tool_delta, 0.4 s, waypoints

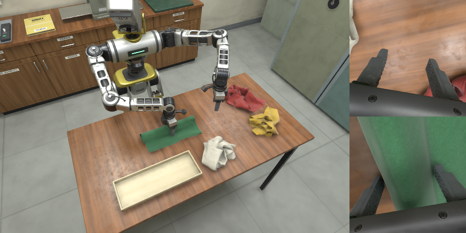R -26 1028 780, 0 100 0, 42 0 -91, 77. L 233 883 841, 0 100 0, 1 0 100, 60. Base. Camera 1845, 0 76 65, 100 -1 0

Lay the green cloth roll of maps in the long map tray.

R500500500500500500491 B500500500
